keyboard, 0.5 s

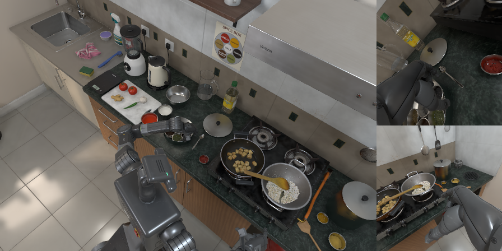R 326 1145 318, 0 71 70, 100 0 1, 72, tips 15 -12 123, 15 105 124, 6 44 75, -10 40 66, -22 39 60. L 85 1402 949, 0 100 0, -81 0 -58, 42, tips 15 -8 124, 15 -85 126, 6 -44 74, -10 -41 66, -21 -39 59. Base. Camera 1499, 4 80 60, 100 -5 0

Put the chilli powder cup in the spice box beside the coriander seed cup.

R> d1 L> d71 s89 e5
